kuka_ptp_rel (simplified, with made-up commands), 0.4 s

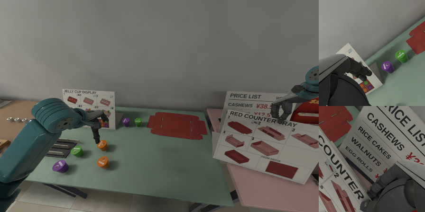R joints 80 72 -67 59 82 -91 -4, 408 -602 1115, -51 10 -86, 84 -16 -52, 0, tips 17 40 123, 20 53 124, 4 51 125. L joints 37 38 -27 130 33 -104 44, 444 221 1103, 0 0 -100, -100 0 0, 96, tips 15 12 123, 21 -106 124, 4 -106 125. Torso joints 423. Base. Camera 120 -8 1490, 77 -7 -64, -9 -100 0

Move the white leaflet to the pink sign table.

R: PTP_REL {A1 -4.83, A2 6.94, A3 0.68, A4 10.09, A5 3.28, A6 10.10, A7 3.42}
R: GRIP(0.2)
R: SET_thumb({thumb_x -1.2, thumb_y -0.1, thumb_z 0.7})
L: PTP_REL {A1 0.09, A2 -0.07, A3 -0.06, A4 -0.31, A5 -0.02, A6 0.13, A7 -0.12}
